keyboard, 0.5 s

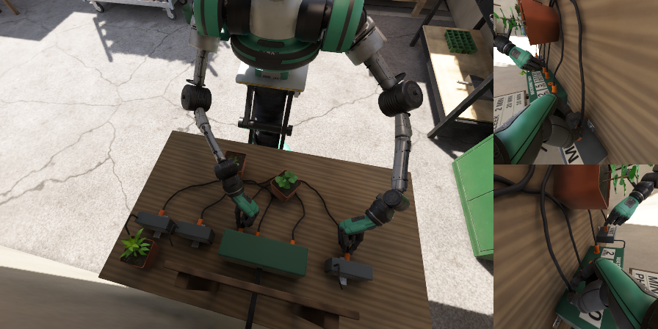R -42 792 211, -29 74 -60, 95 17 -25, 0, tips 16 36 125, 24 52 126, 7 45 63, -10 43 56, -22 42 51. L 305 793 129, -9 65 -76, 94 -20 -28, 0, tips 16 -37 125, 16 -55 126, 7 -45 63, -10 -42 56, -22 -41 51. Base. Camera 837, -3 86 50, 100 3 0

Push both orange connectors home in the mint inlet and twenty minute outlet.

R> index 1 1 1
